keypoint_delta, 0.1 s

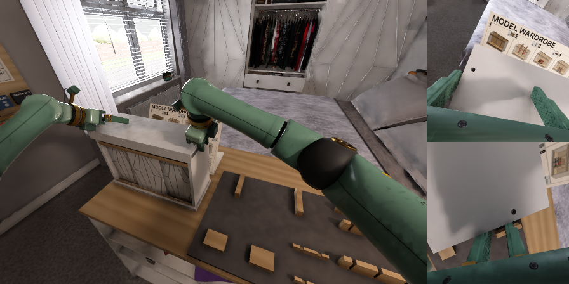R -33 320 450, 0 93 37, 38 -34 86, 22. L -392 298 583, 37 54 76, 93 -17 -33, 110. Base. Head 0 34. Camera 1379, 0 57 82, 100 0 0

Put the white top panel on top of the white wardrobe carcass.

R495509499497498505495501497 L509510501505495495508500500
